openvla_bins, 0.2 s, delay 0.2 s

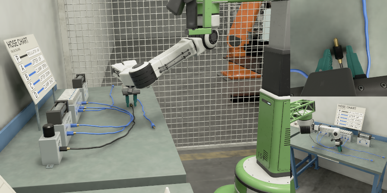R -78 42 1670, 0 86 51, 98 -10 16, 32. Base. Camera 503, -4 -96 -27

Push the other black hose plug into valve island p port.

128 128 128 128 128 128 0 128 128 128
